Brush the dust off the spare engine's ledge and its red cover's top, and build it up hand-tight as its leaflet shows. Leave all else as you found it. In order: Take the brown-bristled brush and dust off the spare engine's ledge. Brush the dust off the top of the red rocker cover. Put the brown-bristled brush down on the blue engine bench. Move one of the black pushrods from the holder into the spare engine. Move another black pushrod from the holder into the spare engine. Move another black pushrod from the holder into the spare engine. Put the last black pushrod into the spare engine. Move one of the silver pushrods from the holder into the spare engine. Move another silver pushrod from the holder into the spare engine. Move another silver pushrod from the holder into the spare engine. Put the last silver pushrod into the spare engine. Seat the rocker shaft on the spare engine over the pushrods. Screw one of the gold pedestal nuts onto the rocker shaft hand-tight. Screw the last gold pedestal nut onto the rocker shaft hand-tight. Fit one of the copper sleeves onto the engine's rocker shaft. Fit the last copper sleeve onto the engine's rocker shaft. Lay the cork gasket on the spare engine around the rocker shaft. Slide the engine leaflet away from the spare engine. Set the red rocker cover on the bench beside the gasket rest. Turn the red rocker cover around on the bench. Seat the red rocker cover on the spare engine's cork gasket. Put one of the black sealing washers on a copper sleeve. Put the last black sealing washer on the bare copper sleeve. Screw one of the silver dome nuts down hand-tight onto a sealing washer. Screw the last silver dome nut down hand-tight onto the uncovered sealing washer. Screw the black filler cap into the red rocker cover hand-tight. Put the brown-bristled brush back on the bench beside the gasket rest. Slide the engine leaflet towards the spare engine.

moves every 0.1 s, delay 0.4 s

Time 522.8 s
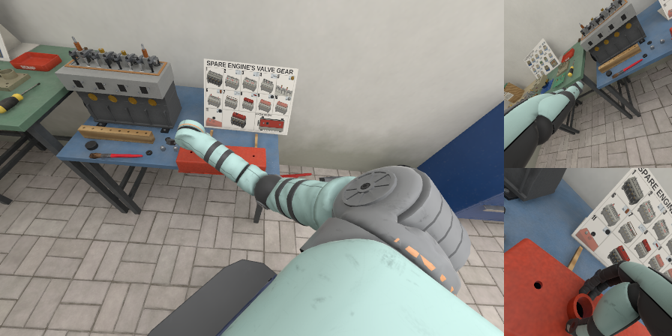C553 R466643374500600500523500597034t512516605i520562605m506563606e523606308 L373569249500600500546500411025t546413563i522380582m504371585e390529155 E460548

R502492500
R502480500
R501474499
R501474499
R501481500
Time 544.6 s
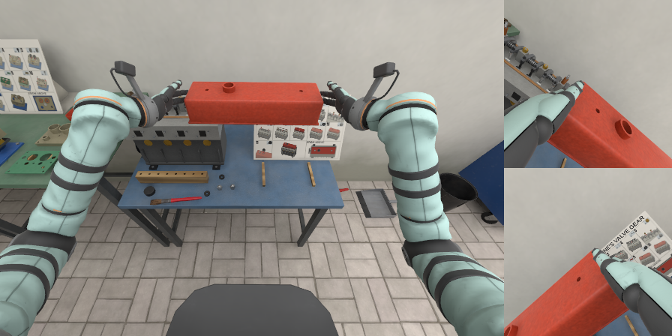C551 R535561350409516537540539583025t547587562i523620582m504629585e593601272 L469562352593516533536461415025t546413563i523380581m504371585e400593273 E500547

Ri501487512 Li502516514 B502503500
B503504500
B503505500
B504506500
B505507500
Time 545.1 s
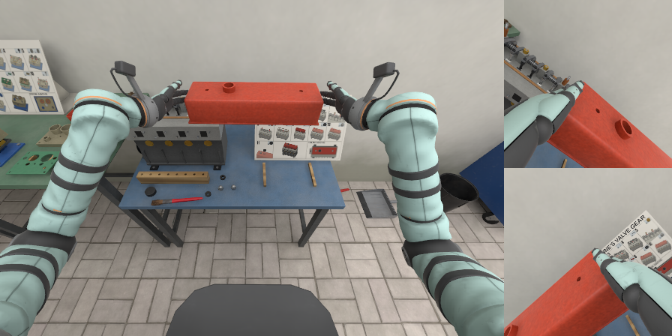C551 R535561350409515537540539583025t547587562i523620581m504629585e592601272 L469561352593516533536461415025t546413563i523380581m504371585e400593274 E500547

Ri502487512 Lm503530521 B505508499
B505509499
Rm503470522 B505509500
B505508500
B504508500
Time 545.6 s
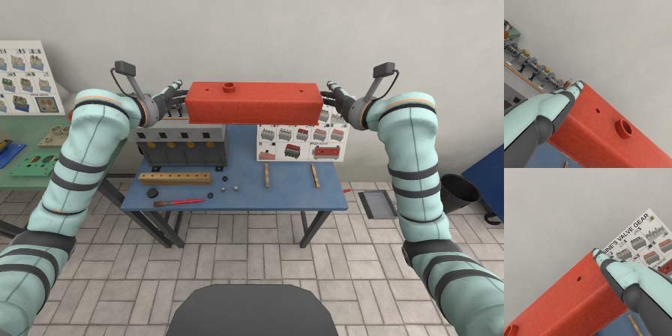C551 R535561350408515537540539583026t547587562i522621581m504630585e592601272 L469561352593516532536461415025t546413563i523380581m504371585e400593274 E500547

B504508500
B504507500
Rm503469522 Li502515513 B504506500
Ri502486512 B503505500
B502504500
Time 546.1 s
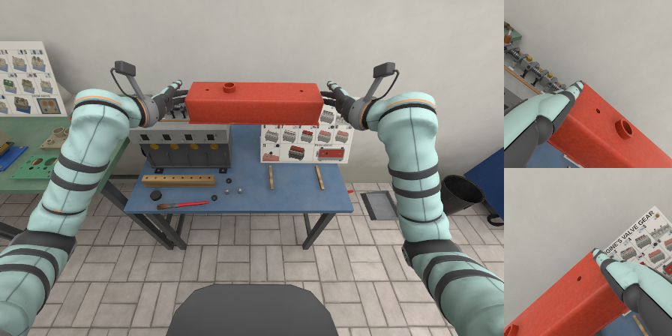C551 R535561350409515537540539583026t547587562i522621581m504630585e593601272 L469562352593516533536461415025t546413563i522380582m504371586e400593273 E500547

hold
hold
B501501500
Ri501486513 Li502514512 B502502500
B502503500
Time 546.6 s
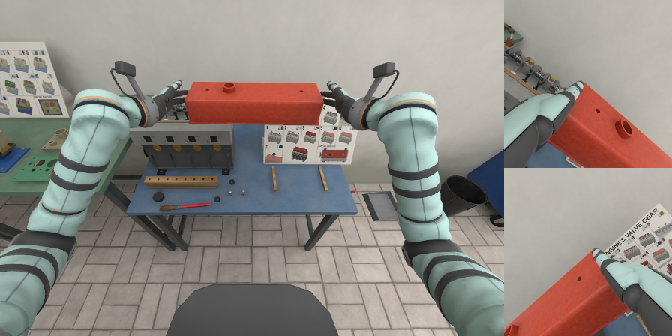C551 R535561350409515537540539583026t547587562i522621581m504630585e593601272 L469562352593516533536461415025t546413563i522380582m504371586e400593273 E500547

Rm503468522 B502504500
Lm503529521 B503506500
Ri502485513 B504507500
B505507500
Lm503529521 B505508500
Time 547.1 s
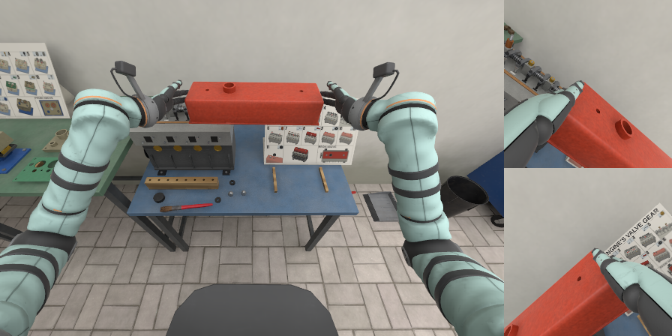C551 R535561350408515537540539583026t547587562i522621581m504630585e592601272 L469561352593516533536461415025t546413563i522380582m504371586e399593274 E500547

B505508499
B505508499
Rm503469521 B505509500
B505509500
Rm503470521 Lm503530521 B504507500
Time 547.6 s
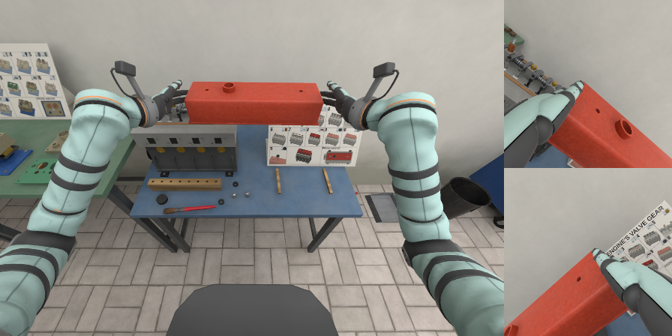C551 R535561350409515537540539583025t547587562i522620582m504629585e592601272 L469561352593516533536461415025t546413563i522380581m504371585e400593273 E500547

B504506500
B504506500
Ri502487512 B503505500
B502504500
hold
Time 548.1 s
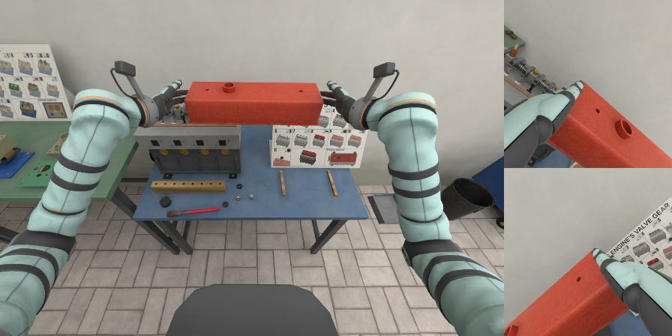C551 R535561350409516537540539583025t547587562i522620582m504629585e593601272 L469562352593516533536461415025t546413563i522380581m504371585e400593273 E500547

hold
Rm503471521 B500501500
B501502500
B502503500
B503505500
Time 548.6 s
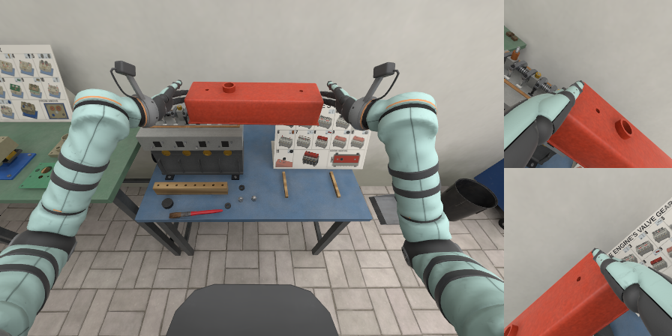C551 R535561350409516537540539583025t547587562i523620581m504629585e593601272 L469562352593516533536461415025t546413563i522380581m504371585e400593273 E500547

B504506500
Li501514512 B504507500
B504507500
B505508500
Li502513512 B505508500
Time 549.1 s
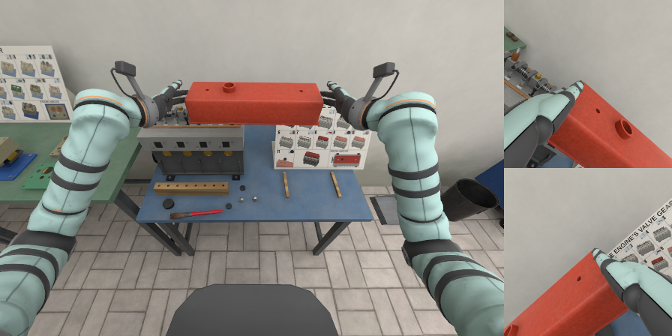C551 R535561350408515537540539583026t547587562i523621581m504629585e592601272 L469561352593516533536461415025t546413563i522380582m504371585e399593274 E500547

B505508499
Ri501486512 B505509499
B505508500
B504507500
B504507500
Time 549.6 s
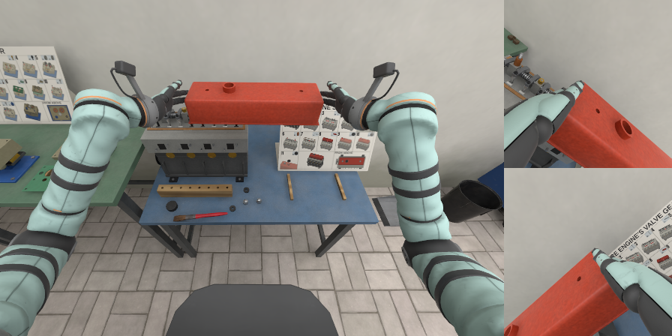C551 R535561350409515537540539583026t547587562i523621581m504629585e593601272 L469561352593516533536461415025t546413563i522380582m503371586e400593273 E500547

B504506500
B503505500
B502504500
Lm504531521
hold
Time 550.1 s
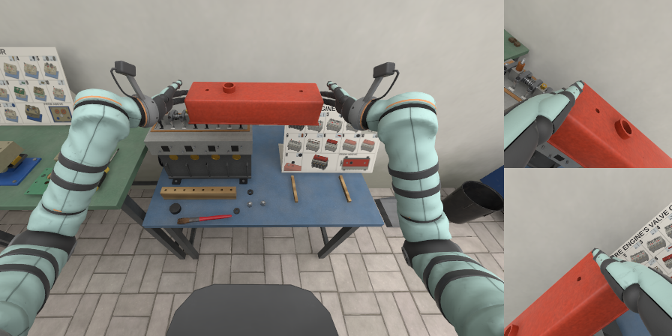C551 R535561350408515537540539583026t547587562i522621581m504629585e593601272 L469562352593516532536461415025t546413563i522379581m503371585e400593273 E500547

Ri502486512 B500501500
B501502500
Li503514512 B502503500
Ri502486513 B503505500
Ri502485513 B504506500
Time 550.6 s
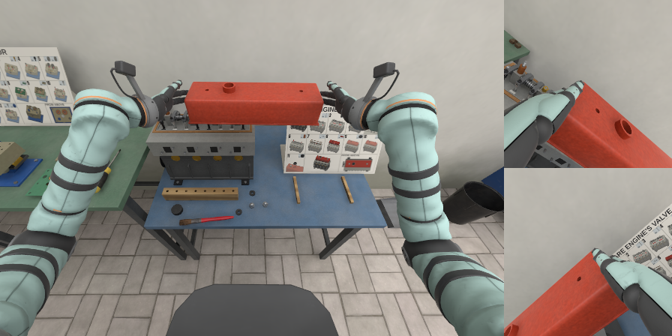C551 R535561350409516537540539583026t547587562i522621581m504629585e593601272 L469562352593516532536461415025t546413563i522379581m503371585e400593273 E500547

Rm503470522 B504507500
Ri502485513 Lm503530521 B504508500
B505508500
B505508500
Li502513511 B505508499
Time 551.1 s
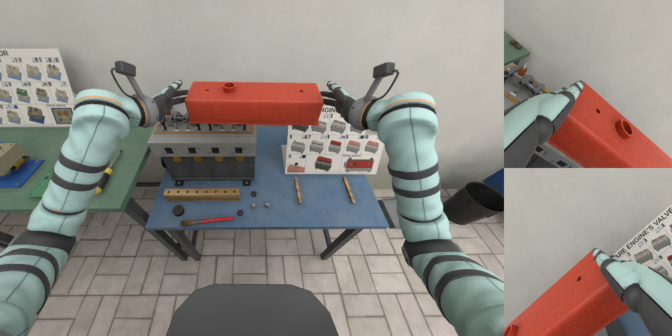C551 R535561350409515537540539583026t547587562i522621581m504629585e592601272 L469561352593516533536461415025t546413563i523380582m504371586e400593274 E500547

Lm503529521 B505508499
B505508500
Rm503469522 Li502513512 B505508500
B504507500
B503506500
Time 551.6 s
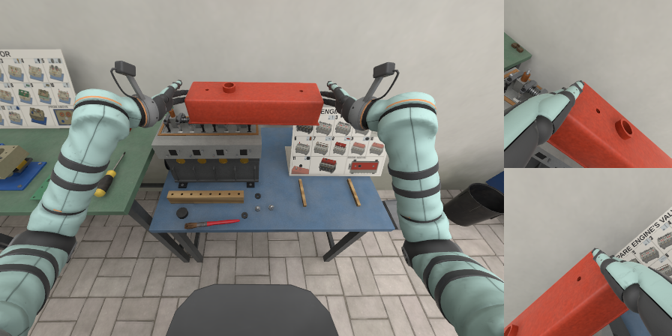C551 R535561350409515537540539583026t547587562i522621581m504630585e593601272 L469561352593516533536461415025t546413563i523380582m504371585e400593273 E500547

B503504500
B502503500
hold
hold
Rm503468522 B501501500
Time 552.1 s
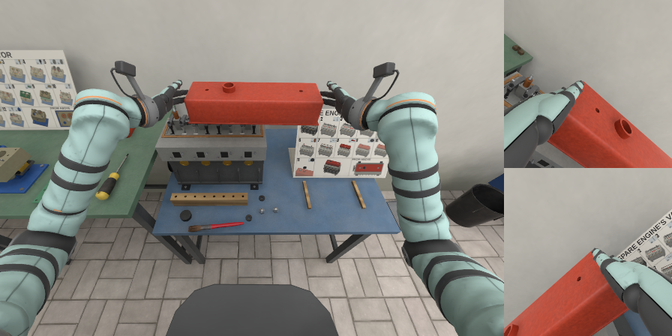C551 R535561350408515537540539583026t547587562i522620581m504629585e593601272 L469562352593516532536461415026t546413563i523379581m504370585e400593273 E500547

Li501515513 B502503500
B502504500
B502505500
B503506500
Lm503531522 B504507500
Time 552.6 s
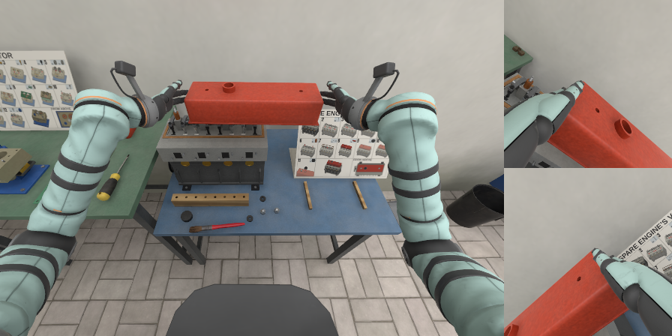C551 R535561350408515537540539583026t547587562i523620581m504629585e592601272 L469561352593516532536461415026t546413563i523379581m504370585e400593274 E500547

Li502515513 B505507500
B505508500
B505508500
Ri501486513 B505508499
B505509499
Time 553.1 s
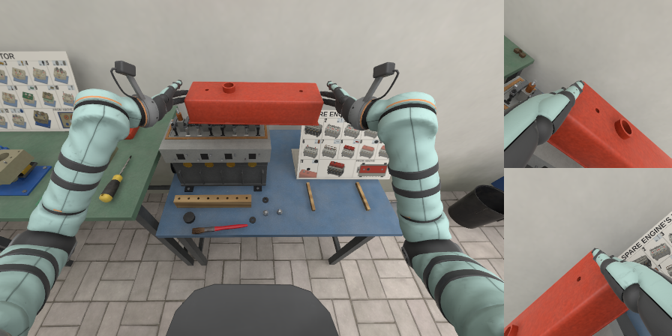C551 R535561350408515537540539583025t547587562i523620581m504629585e593601272 L469561352593516532536461415026t546413563i522379581m504370585e400593274 E500547

B505509500
Li502515514 B505507500
B504506500
Ri502486513 B503506500
Ri502487512 Li502515513 B503505500
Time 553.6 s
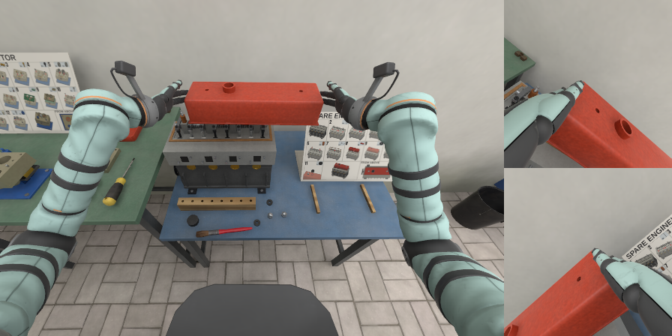C551 R535561350408515537540539583025t547587562i522620581m504629585e592601272 L469561352593516532536461415025t546413563i522379581m504370585e400593273 E500547

Li502514513 B502504500
Ri501486513
Li502515513 B501501500
hold
Ri501485513 B502502500
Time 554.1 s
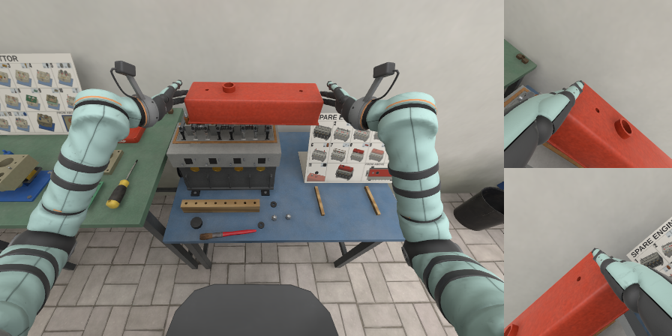C551 R535561350408515537540539583026t547587562i522621582m504629585e593601272 L469561352593516532536461415026t546413563i522379581m504370585e400593273 E500547

B503505500
Lm503532522 B504507500
Ri502486512 Li502516513 B504508500
Ri502487511 B505510500
B507511500
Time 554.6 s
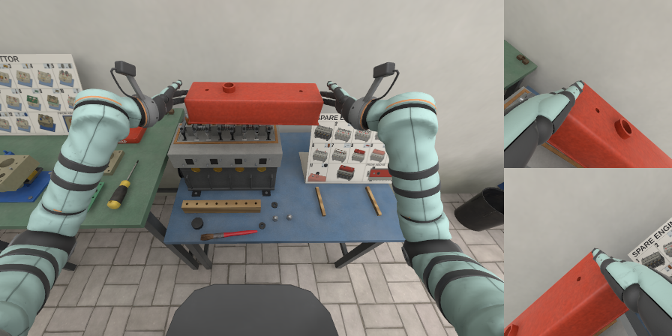C551 R535561350408515537540539583025t547587562i522621582m504629585e592601272 L469561352593516533536461415026t546413563i522379581m504371585e399593274 E500547

Li502515513 B508512499
Li502516513m503531521 B508513499
B508513500
B508513500
Li502515513m503530521 B508514500
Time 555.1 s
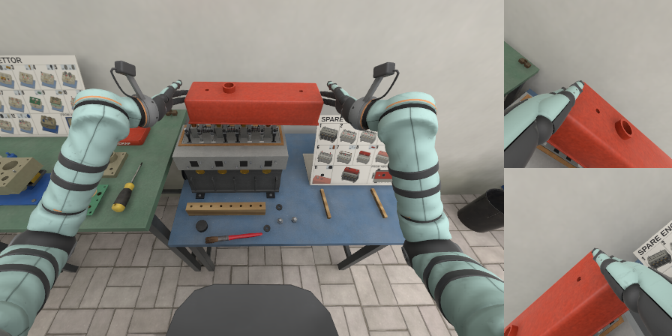C551 R535561350409515537540539583025t547587562i522620581m504629585e593601272 L469561352593516533536461415025t546413563i522380582m504371585e400593274 E500547

B508514500
Li502514513 B508513500
Li502515513 B507512500
Li502515513 B507512500
Li502515513m504529521 B506511499
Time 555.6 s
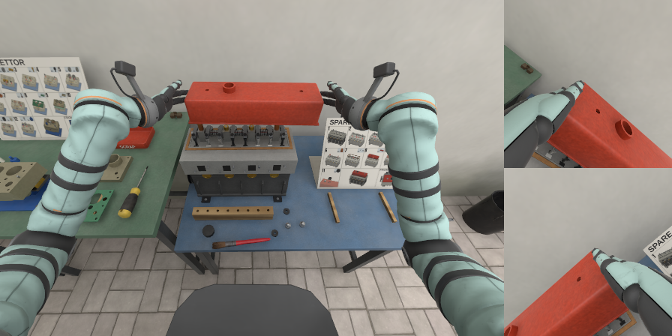C551 R535561350409516537541539583025t547587562i522620581m504629585e593601272 L469561352593516533536461415025t546413563i522380582m504371586e400593273 E500547

B505509499
B504507500
B504506500
hold
Ri502488511 B501502500
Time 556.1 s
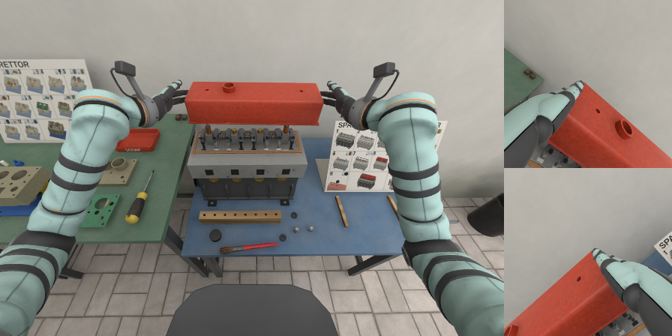C551 R535561350409516537540539583025t547587562i522620581m504629585e593601272 L469562352593516533536461415025t546413563i522380582m504371585e400593273 E500547

hold
Li502514513
hold
hold
Li502513512
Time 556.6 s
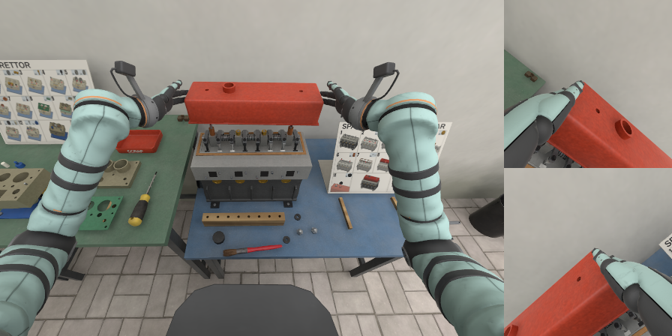C551 R535561350409516537540539583025t547587562i522620581m504629585e593601272 L469562352593516533536461415025t546413563i522380582m504371585e400593273 E500547

E500490
Lm503530522 E501466
E501440
E502427
Rm504469522 E502436
